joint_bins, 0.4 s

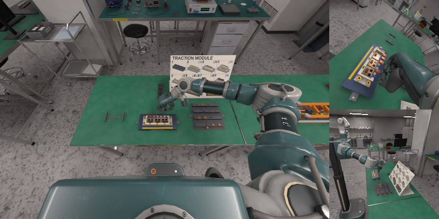R joints 71 38 -98 94 106 -46 -46, 453 -5 92, -13 0 -99, -1 100 0, 3, tips 17 33 107, 19 58 108, 7 44 67, -10 42 59, -22 41 54. Torso joints 785. Base. Head 0 60. Camera 120 -3 689, 50 0 -87, 0 -100 0

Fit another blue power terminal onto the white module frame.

125 110 121 125 115 140 145 1 128 128 128 128 128 128 128 128 128 128 128 128 128 128 128 127 128 128 128 128 128
